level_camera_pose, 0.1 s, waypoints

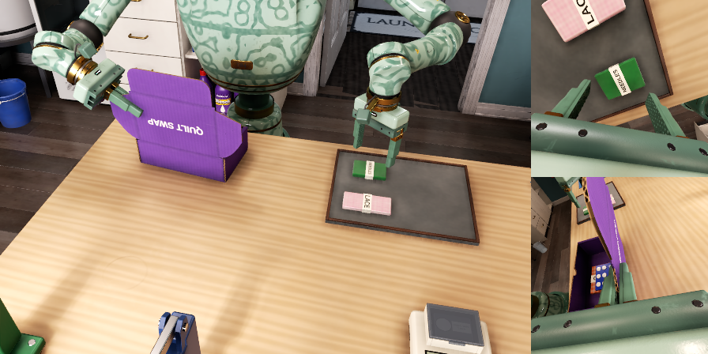R -268 555 913, 82 51 -26, -33 6 -94, 2. L 245 643 887, 1 100 0, -64 1 77, 82. Base. Camera 1588, 0 63 78, 100 -1 0
R433639478582551474467506406002 L561661472501600500436501577082 B500500500

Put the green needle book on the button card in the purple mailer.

R433639478582551474466506406000 L561663472501600500461500592078 B501500500
